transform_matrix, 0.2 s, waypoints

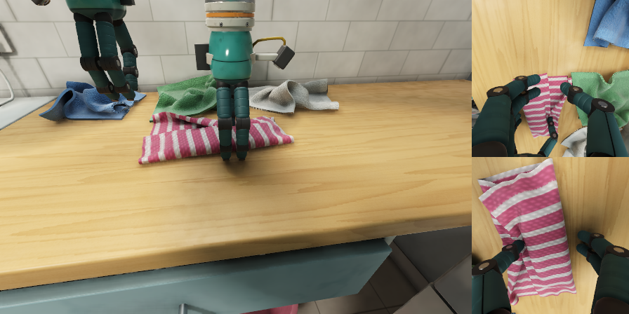R 485 -67 899, -1 0 -100, -99 12 1, 84, tips 0 -50 146, 12 50 147, -12 50 146. L 546 91 970, 0 -1 -100, 99 -11 0, 31, tips 0 24 145, 12 -24 146, -12 -23 146. Base. Head -11 35. Camera 195 -17 1059, 80 -16 -57, -19 -98 0
right matrix: -0.121 -0.993 -0.015 0.485 -0.993 0.121 0.002 -0.067 0.000 0.015 -1.000 0.899; gripper: 0.084; thumb: 0.000 -0.050 0.146; index: 0.012 0.050 0.147; middle: -0.012 0.050 0.146
left matrix: 0.114 0.993 0.002 0.546 0.993 -0.114 -0.008 0.091 -0.008 0.003 -1.000 0.970; gripper: 0.031; thumb: 0.000 0.024 0.145; index: 0.012 -0.024 0.146; middle: -0.012 -0.023 0.146
base: 0.000 0.000 0.000
head: -0.193 0.609

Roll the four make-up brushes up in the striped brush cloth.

right matrix: -0.121 -0.991 -0.049 0.483 -0.993 0.121 0.009 -0.066 -0.003 0.050 -0.999 0.900; thumb: 0.000 -0.051 0.145
left matrix: 0.114 0.993 0.002 0.544 0.993 -0.114 -0.008 0.091 -0.008 0.003 -1.000 0.969; gripper: 0.030; thumb: 0.000 0.025 0.145
